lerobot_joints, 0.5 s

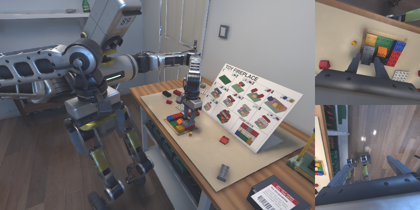R joints 136 49 -112 101 121 -98 48, 403 -233 283, 0 0 -100, 0 -100 0, 110. L joints 92 63 -94 122 -91 87 -50, 368 243 79, 0 0 -100, -95 33 0, 41. Torso joints 343. Base. Camera 741 -378 588, -59 62 -52, 72 69 1
{"right_j1.pos": 135.8, "right_j2.pos": 48.8, "right_j3.pos": -112.4, "right_j4.pos": 101.0, "right_j5.pos": 120.9, "right_j6.pos": -97.9, "right_j7.pos": 48.5, "right_grip.pos": 100, "left_j1.pos": 91.7, "left_j2.pos": 63.4, "left_j3.pos": -93.9, "left_j4.pos": 122.1, "left_j5.pos": -90.6, "left_j6.pos": 87.4, "left_j7.pos": -50.4, "left_grip.pos": 37, "t1.pos": 343.1, "forward.pos": 0.0, "left.pos": 0.0, "turn_left.pos": 0.0}

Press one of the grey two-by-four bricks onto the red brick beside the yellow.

{"right_j1.pos": 135.8, "right_j2.pos": 48.8, "right_j3.pos": -112.4, "right_j4.pos": 101.0, "right_j5.pos": 120.8, "right_j6.pos": -97.9, "right_j7.pos": 48.5, "right_grip.pos": 100, "left_j1.pos": 91.6, "left_j2.pos": 63.4, "left_j3.pos": -93.9, "left_j4.pos": 122.1, "left_j5.pos": -90.7, "left_j6.pos": 87.4, "left_j7.pos": -50.4, "left_grip.pos": 1, "t1.pos": 343.1, "forward.pos": 0.0, "left.pos": 0.0, "turn_left.pos": 0.0}
